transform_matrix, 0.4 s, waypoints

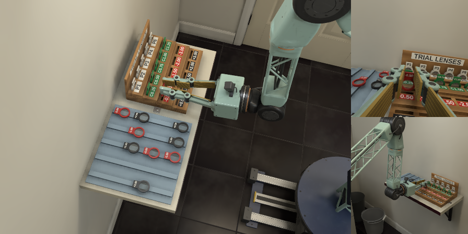R 914 55 83, 99 -1 -14, -1 -100 0, 23. Base. Camera 784 750 1146, 7 -48 -87, -97 -24 6
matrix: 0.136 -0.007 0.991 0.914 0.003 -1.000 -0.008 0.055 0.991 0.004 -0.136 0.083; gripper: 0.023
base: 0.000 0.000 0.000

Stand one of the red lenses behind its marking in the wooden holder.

matrix: 0.136 -0.007 0.991 0.915 0.004 -1.000 -0.008 0.056 0.991 0.005 -0.136 0.067; gripper: 0.013
